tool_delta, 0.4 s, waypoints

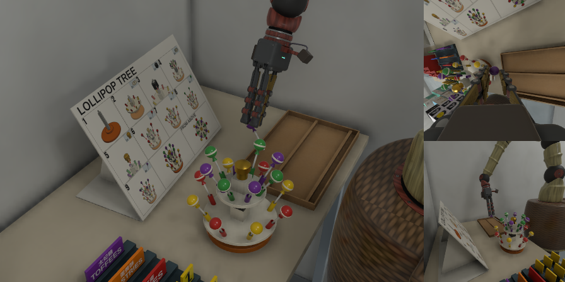R 103 617 938, -26 88 -40, 56 48 68, 26. Base. Camera 788, 0 59 81, 100 0 0

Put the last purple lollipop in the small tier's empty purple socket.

R493459453512534499494 B500500500
